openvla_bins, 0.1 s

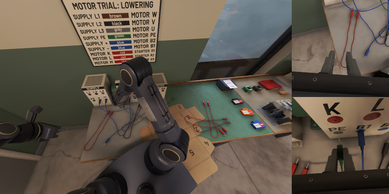R -188 54 825, -6 17 98, 99 -11 8, 11. L -433 162 515, 10 19 98, 98 17 -14, 24. Base. Head -31 52. Camera 749, 0 -62 -78

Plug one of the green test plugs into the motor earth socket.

127 126 130 128 128 128 0 128 128 128 128 128 128 56 128 128 128 128 128
